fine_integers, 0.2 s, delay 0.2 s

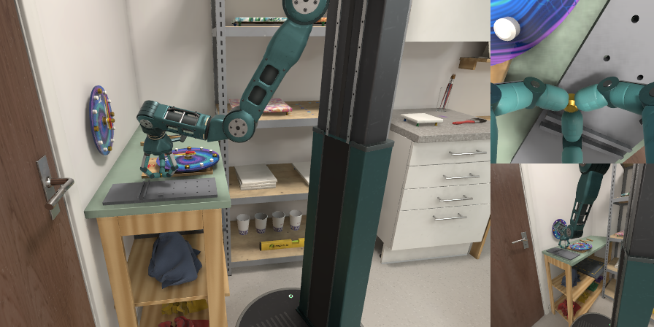R 404 -308 890, 0 0 -100, 32 95 0, 9, tips 0 -13 135, 10 6 136, -12 7 135. Base. Camera 582 684 1330, -41 -83 -38, -89 45 0
40396,-30815,89024,-5101,-30995,20,896,0,-1287,13542,1000,578,13559,-1206,696,13545,0,0,0

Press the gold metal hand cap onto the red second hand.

34652,-37208,93765,-8886,-30143,-28,0,0,-866,13258,437,199,13185,-635,413,13192,0,1,-1
